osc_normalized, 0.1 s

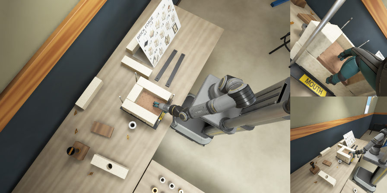R 344 275 94, 24 0 -97, 97 0 24, 69, tips 13 -2 104, 17 81 105, 4 80 105. Base. Camera 302 531 1243, 14 -23 -96, -86 -51 0

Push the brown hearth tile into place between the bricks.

[-0.002, 0.001, 0.026, 0.000, 0.000, 0.000, -0.64, 0.000, 0.000, 0.000, 0.000, 0.000, 0.000, 0.000, 0.000, 0.000, 0.000, 0.000, 0.000]
